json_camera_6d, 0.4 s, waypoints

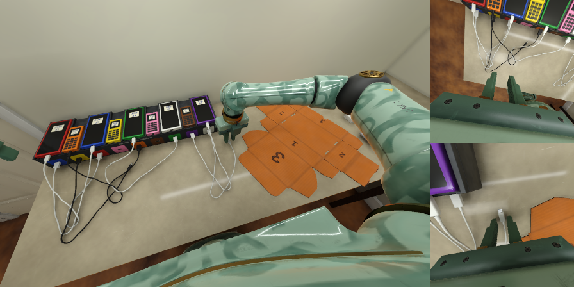R 59 -21 591, 0 56 83, 93 -31 20, 21. L -402 23 263, 0 56 83, 96 -23 15, 25. Base. Camera 1266, 0 -56 -83
{"right": {"position": [0.059, -0.021, 0.591], "rotation": [-0.368, -0.767, 0.525, 0.930, -0.306, 0.205], "gripper": 0.021}, "left": {"position": [-0.402, 0.023, 0.263], "rotation": [-0.277, -0.799, 0.534, 0.961, -0.231, 0.153], "gripper": 0.025}, "base": [0.000, 0.000, 0.000]}

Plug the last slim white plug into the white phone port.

{"right": {"position": [0.059, -0.014, 0.601], "rotation": [-0.375, -0.769, 0.518, 0.927, -0.312, 0.208], "gripper": 0.021}, "left": {"position": [-0.402, 0.022, 0.264], "rotation": [-0.277, -0.799, 0.534, 0.961, -0.231, 0.153], "gripper": 0.025}, "base": [0.000, 0.000, 0.000]}
